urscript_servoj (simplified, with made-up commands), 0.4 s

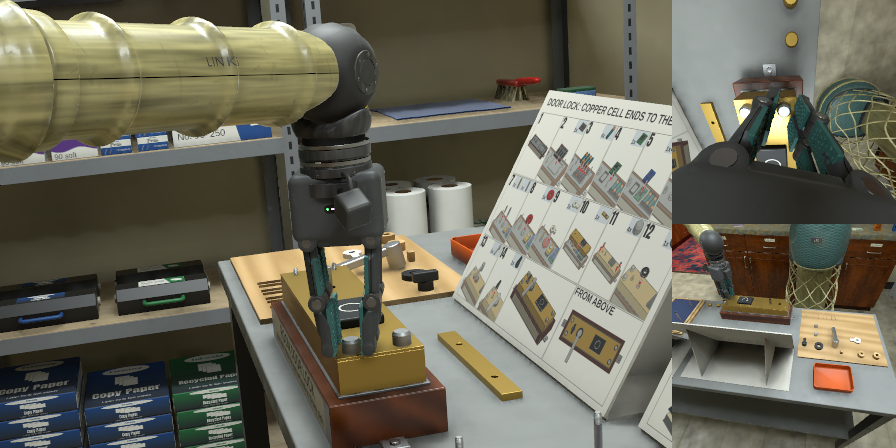R joints 103 72 75 120 -88 -85 152, 614 -381 104, 0 0 -100, -97 26 0, 22. Torso joints 643. Camera 510 -1206 381, 12 97 -21, 99 -14 -8
servoj([1.7894, 1.2572, 1.3064, 2.0890, -1.5424, -1.4913, 2.6579])
rq_move(204)
set_torso([0.643])

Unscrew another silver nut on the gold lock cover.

servoj([1.7891, 1.2558, 1.3057, 2.0877, -1.5421, -1.4900, 2.6579])
rq_move(254)
